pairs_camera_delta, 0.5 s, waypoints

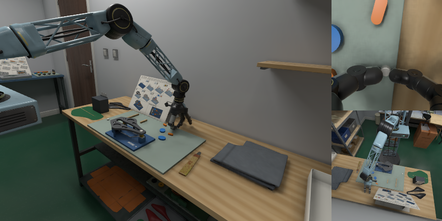R 71 112 1096, -5 93 35, 64 -24 73, 8, tips 0 -18 158, 30 118 163, 0 13 160, -30 118 163. Base. Camera 514, 4 -93 -36

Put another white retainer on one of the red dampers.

position x=-50 y=-34 z=-20 rotation rx=-0.1 ry=+0.9 rz=-0.2 grip=-8 thumb thumb_x=+0 thumb_y=+4 thumb_z=-2 index index_x=+0 index_y=-15 index_z=+10 middle middle_x=+0 middle_y=-6 middle_z=-2 ring ring_x=+0 ring_y=-14 ring_z=+9 | base forward=+0 left=+0 turn_left=+0.0
